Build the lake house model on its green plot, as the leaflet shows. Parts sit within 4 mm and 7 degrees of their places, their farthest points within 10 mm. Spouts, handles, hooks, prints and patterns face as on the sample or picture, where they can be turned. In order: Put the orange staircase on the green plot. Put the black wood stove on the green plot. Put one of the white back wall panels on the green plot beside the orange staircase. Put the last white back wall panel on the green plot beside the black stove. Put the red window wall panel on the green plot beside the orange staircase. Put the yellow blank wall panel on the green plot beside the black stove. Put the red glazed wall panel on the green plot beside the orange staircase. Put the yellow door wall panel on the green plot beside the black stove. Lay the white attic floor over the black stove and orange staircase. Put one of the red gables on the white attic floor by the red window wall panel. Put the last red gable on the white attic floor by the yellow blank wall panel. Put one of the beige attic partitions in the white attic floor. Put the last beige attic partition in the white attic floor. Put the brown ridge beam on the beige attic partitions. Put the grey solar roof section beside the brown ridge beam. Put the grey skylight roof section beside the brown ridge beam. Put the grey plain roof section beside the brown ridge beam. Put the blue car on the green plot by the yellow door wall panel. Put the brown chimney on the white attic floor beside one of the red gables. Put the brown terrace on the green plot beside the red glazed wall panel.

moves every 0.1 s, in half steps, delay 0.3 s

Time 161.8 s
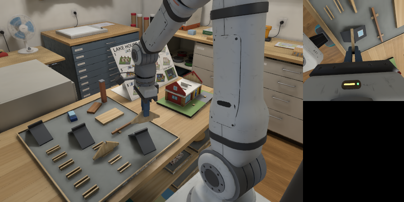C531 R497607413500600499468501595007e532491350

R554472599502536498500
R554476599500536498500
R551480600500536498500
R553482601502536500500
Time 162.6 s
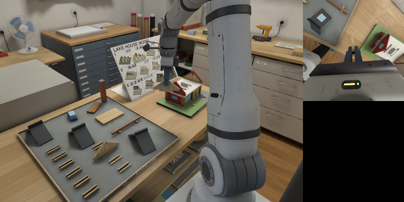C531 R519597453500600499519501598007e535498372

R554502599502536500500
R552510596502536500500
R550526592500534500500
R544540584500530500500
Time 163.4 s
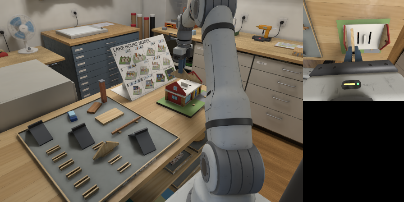C531 R539604491500600498562502579007e541519403

R500522500
R500506498
hold
hold
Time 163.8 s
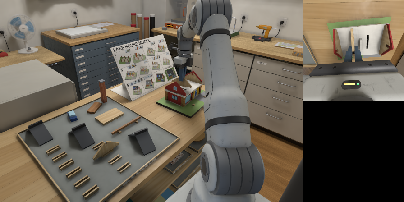C531 R540615492501600499564500577007e541523406

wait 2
R500502500
R502506500
R502510500
R502510500
hold
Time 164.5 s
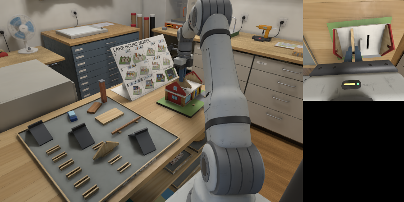C531 R540615492501600499563500577007e541523406

R500506498
R500506498
R500508498
R500508500
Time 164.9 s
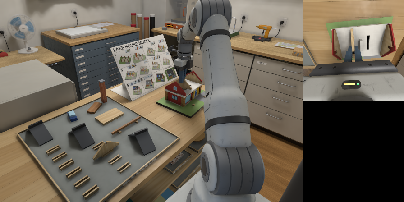C531 R540617492501600499563500577007e541523407

R500512500
R502516500
R502514500
R502512500
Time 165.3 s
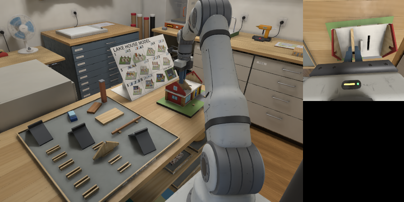C531 R540617492501600499563500577007e541524407

R502510500500500500500
hold
hold
R500504500
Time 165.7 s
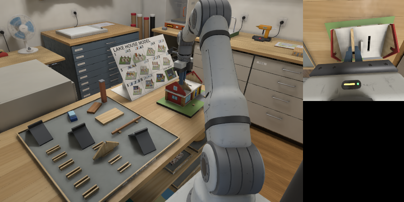C531 R540619492500600499563500577007e541524407

R500500500500500500511
hold
hold
hold
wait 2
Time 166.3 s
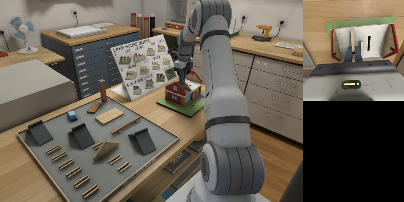C531 R540619492500600499563500577017e541524407

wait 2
R502480500
R500458498
R489434485500494500500
R475428469500486500500
R454444446500476500500
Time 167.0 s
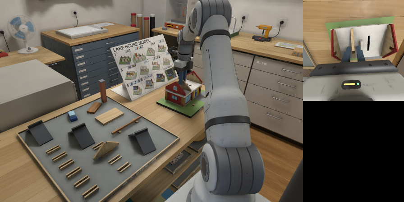C531 R540615492500600499563500577018e541523406

R439470425500468500503
R430494415500464500500
R428506413500462500500
R428514413500462500500
